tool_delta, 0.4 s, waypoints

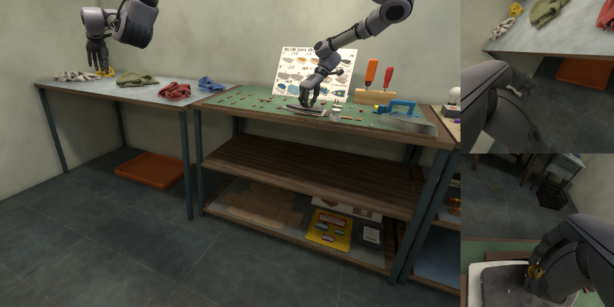R 368 305 1172, 1 100 0, -91 1 -42, 17, tips 14 31 124, 22 62 125, 5 64 125, -12 43 56, -28 40 51. L -545 157 1167, 0 100 0, 47 0 -88, 96, tips 15 12 123, 26 -105 124, 5 -106 125, -16 -106 122, -40 -102 103. Base. Camera 1141, 0 43 90, 100 -1 0

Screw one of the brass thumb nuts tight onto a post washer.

R500500500499500596485t503514496i499493499m500494497r500500500l500500500 L500500500500500500500
